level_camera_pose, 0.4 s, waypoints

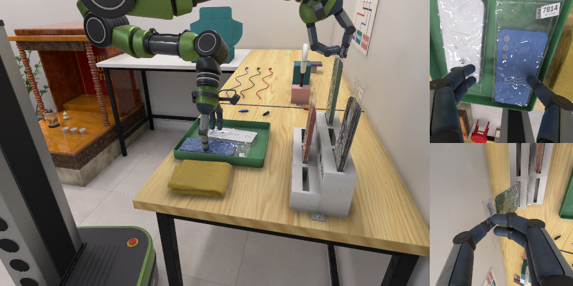R 279 133 678, 42 91 -5, -87 42 25, 0, tips 0 -15 148, 12 -6 133, -12 -6 133. L -24 355 714, 3 99 11, -28 12 -95, 88, tips 0 53 145, 12 -52 147, -12 -52 147. Base. Camera 1203, -2 47 88, 100 4 0
R570533420542591495413542525000t500500500i500500500m500500500 L494589429503599511472512405088t500500500i500500500m500500500 B500500500

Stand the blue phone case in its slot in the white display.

R570535420t500520492i500488491m500489491 L495589433504599512473512405088t500499501
